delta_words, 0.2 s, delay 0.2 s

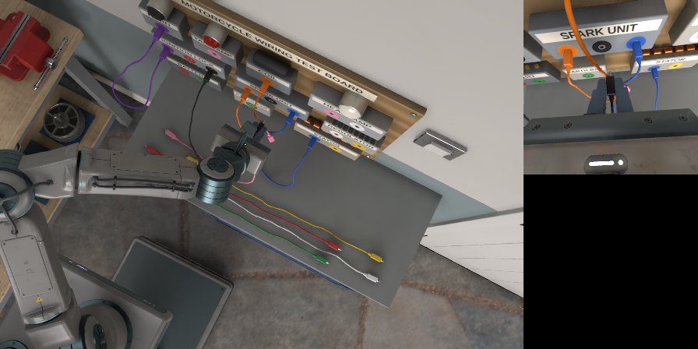R -6 1092 271, 36 71 61, 87 -1 -50, 12. Base. Camera 1335, 0 99 16, 100 0 0

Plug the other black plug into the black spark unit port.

R right 9 away 31 ccw 2 close 12 B500500500
